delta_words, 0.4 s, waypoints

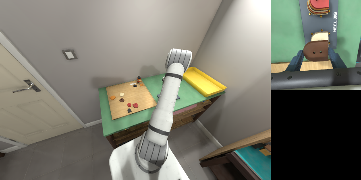R 305 645 660, 0 100 0, 35 0 -94, 61. Base. Head -25 45. Camera 1578, 0 71 71, 100 0 0

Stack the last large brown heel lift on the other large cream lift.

R right 32 down 5 near 4 tipaway 0 close 8 B500500500 E500500
